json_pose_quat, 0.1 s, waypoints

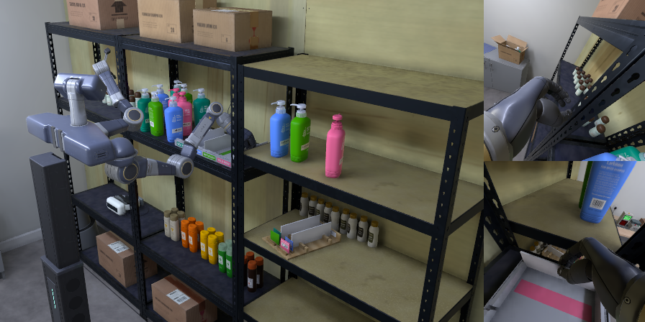R 708 -283 378, 47 -5 -88, -1 -100 5, 0, tips 16 40 124, 23 54 126, 5 54 125, -10 43 56, -22 42 51. L 501 551 607, 83 28 -48, 32 -95 1, 12, tips 15 -33 124, 24 -61 126, 6 -60 125, -9 -40 65, -21 -39 59. Base. Camera -778 -1760 1139, 65 67 -37, 72 -69 0
{"right": {"position": [0.708, -0.283, 0.378], "rotation": [0.028, 0.970, 0.001, 0.240], "gripper": 0.000, "thumb": [0.016, 0.040, 0.124], "index": [0.023, 0.054, 0.126], "middle": [0.005, 0.054, 0.125], "ring": [-0.010, 0.043, 0.056], "little": [-0.022, 0.042, 0.051]}, "left": {"position": [0.501, 0.551, 0.607], "rotation": [0.079, -0.849, -0.139, -0.503], "gripper": 0.012, "thumb": [0.015, -0.033, 0.124], "index": [0.024, -0.061, 0.126], "middle": [0.006, -0.060, 0.125], "ring": [-0.009, -0.040, 0.065], "little": [-0.021, -0.039, 0.059]}, "base": [0.000, 0.000, 0.000]}

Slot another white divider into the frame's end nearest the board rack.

{"right": {"position": [0.706, -0.283, 0.374], "rotation": [0.027, 0.972, -0.001, 0.232], "index": [0.024, 0.056, 0.126], "little": [-0.021, 0.041, 0.052]}, "left": {"rotation": [0.080, -0.849, -0.139, -0.503], "thumb": [0.015, -0.034, 0.124], "middle": [0.006, -0.059, 0.124], "ring": [-0.010, -0.040, 0.065]}}
